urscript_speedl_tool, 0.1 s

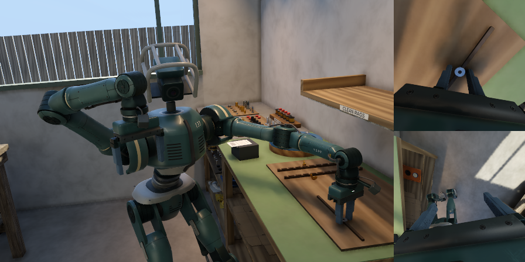R -168 308 779, 0 100 0, -80 0 -60, 110. L 444 598 914, 0 100 -1, -89 0 -46, 36. Base. Camera 623, -2 28 96, 100 7 0

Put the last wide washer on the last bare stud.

speedl(in_tool([0.000, 0.000, 0.000, 0.00, 0.00, 0.00]), a=5) # right
rq_move(0) # right
speedl(in_tool([0.000, 0.000, 0.000, 0.00, 0.00, 0.00]), a=5) # left
rq_move(214) # left
set_base([0.000, 0.000, 0.00])
